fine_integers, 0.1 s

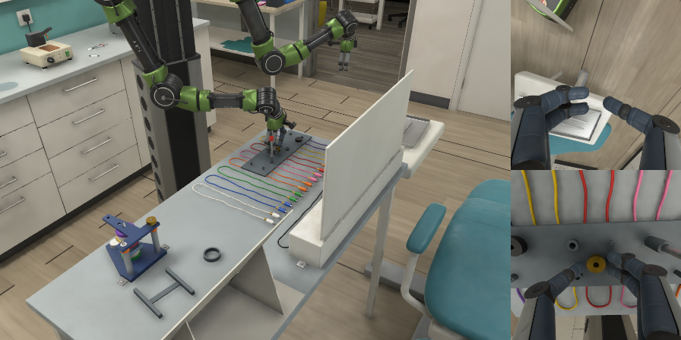R 320 227 29, 0 0 -100, 41 -91 0, 33, tips 0 -25 145, 12 25 146, -12 24 146. L 163 709 181, 0 0 -100, -60 80 -1, 17, tips 0 18 130, 12 -17 131, -12 -16 130. Base. Camera 1532 -634 909, -71 44 -55, 55 84 -3
32013,22657,2868,-30693,-6651,-25,3255,0,-2532,14526,1151,2472,14641,-1152,2394,14623,16268,70948,18065,-9896,29796,-82,1723,0,1783,12969,1152,-1707,13129,-1151,-1593,13021,0,0,0

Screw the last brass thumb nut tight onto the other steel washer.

32009,22727,2496,-30673,-6641,-46,2466,0,-2184,14527,1152,2015,14642,-1152,2020,14622,16252,70924,18082,-9896,29797,-81,1709,0,1727,12970,1152,-1756,13125,-1152,-1603,13015,15,-3,-2
